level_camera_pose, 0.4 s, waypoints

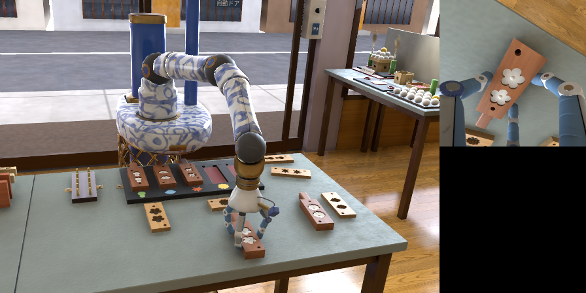R 94 640 966, 0 100 1, -97 0 -25, 67, tips 0 -44 147, 34 21 146, -34 21 146. Base. Camera 664, 2 37 93, 100 -5 0
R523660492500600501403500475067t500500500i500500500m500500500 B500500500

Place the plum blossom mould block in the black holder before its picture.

R523657492500600501403500475047t500512498i490492497m510492497
